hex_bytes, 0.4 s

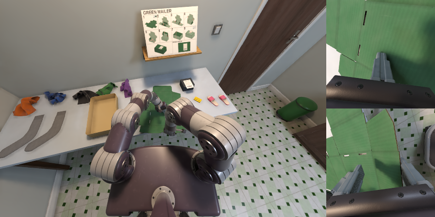R 78 824 348, 16 89 42, 1 43 -90, 81. L 31 854 503, 50 85 -16, -86 49 -10, 0. Base. Head 0 57. Camera 1651, 0 84 54, 100 0 0

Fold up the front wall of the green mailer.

8175C978A5A081B78A2567FB800802800800800FF5800800800800800
